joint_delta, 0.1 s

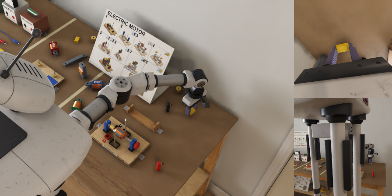R joints -11 84 98 46 89 80 63, 910 -143 838, 1 0 -100, -99 15 -1, 36. Torso joints 685. Base. Camera -135 -620 2277, 52 37 -77, 63 -78 5

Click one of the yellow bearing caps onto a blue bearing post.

R498506498504497506498464
